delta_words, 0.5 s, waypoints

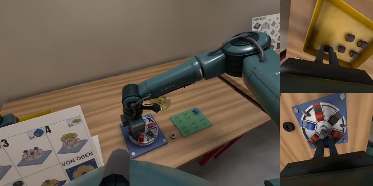R -23 499 276, 0 100 1, 39 0 -92, 17. L -530 531 252, -2 100 1, 83 1 56, 17. Base. Head -8 45. Camera 565, 0 71 70, 100 0 0

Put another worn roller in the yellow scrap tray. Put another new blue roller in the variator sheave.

R down 5 tipaway 0 close 17 L down 8 tipaway 0 close 17 B500500500
